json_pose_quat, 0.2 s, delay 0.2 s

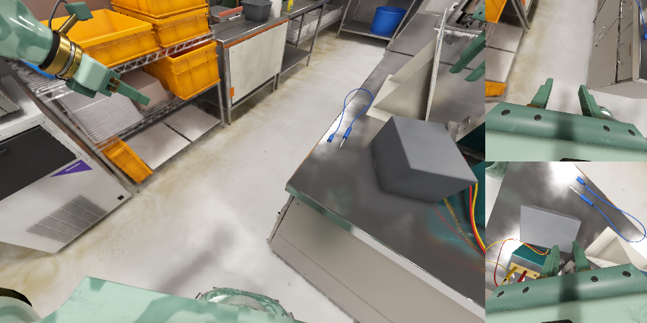R 616 -383 260, -1 3 -100, 94 35 0, 26. L 513 326 196, 52 -30 -80, -50 -87 0, 50. Base. Camera 178 12 427, 61 10 -79, 16 -99 0
{"right": {"position": [0.616, -0.383, 0.260], "rotation": [0.013, -0.571, -0.821, -0.010], "gripper": 0.026}, "left": {"position": [0.513, 0.326, 0.196], "rotation": [0.082, 0.917, -0.246, 0.304], "gripper": 0.050}, "base": [0.000, 0.000, 0.000]}

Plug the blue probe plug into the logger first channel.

{"right": {"position": [0.638, -0.278, 0.242], "rotation": [0.016, -0.397, -0.918, -0.012]}}
